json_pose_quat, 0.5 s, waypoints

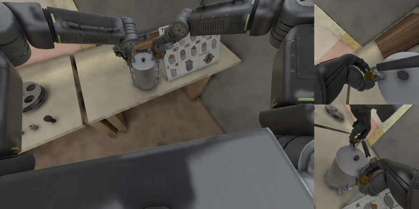R 597 -104 206, 0 0 -100, 73 69 0, 26, tips 12 20 104, 20 58 105, 6 59 105, -8 34 53, -18 33 49. L 603 53 206, 0 0 -100, -87 -49 0, 25, tips 13 -20 104, 20 -58 105, 5 -58 105, -8 -34 54, -18 -33 49. Base. Camera 118 -12 616, 45 -8 -89, -17 -98 0
{"right": {"position": [0.597, -0.104, 0.206], "rotation": [0.000, -0.396, -0.918, -0.002], "gripper": 0.026, "thumb": [0.012, 0.020, 0.104], "index": [0.020, 0.058, 0.105], "middle": [0.006, 0.059, 0.105], "ring": [-0.008, 0.034, 0.053], "little": [-0.018, 0.033, 0.049]}, "left": {"position": [0.603, 0.053, 0.206], "rotation": [0.001, 0.863, -0.505, 0.000], "gripper": 0.025, "thumb": [0.013, -0.020, 0.104], "index": [0.020, -0.058, 0.105], "middle": [0.005, -0.058, 0.105], "ring": [-0.008, -0.034, 0.054], "little": [-0.018, -0.033, 0.049]}, "base": [0.000, 0.000, 0.000]}

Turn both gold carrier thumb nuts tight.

{"right": {"rotation": [0.001, -0.444, -0.896, -0.002], "gripper": 0.006, "thumb": [0.012, 0.023, 0.104], "index": [0.020, 0.053, 0.106], "middle": [0.005, 0.056, 0.105], "ring": [-0.008, 0.034, 0.055], "little": [-0.018, 0.033, 0.050]}, "left": {"position": [0.602, 0.053, 0.205], "rotation": [0.001, 0.835, -0.550, -0.001], "gripper": 0.005, "thumb": [0.013, -0.027, 0.104], "index": [0.019, -0.054, 0.105], "middle": [0.005, -0.054, 0.105], "little": [-0.018, -0.032, 0.049]}, "base": [0.000, 0.000, 0.001]}
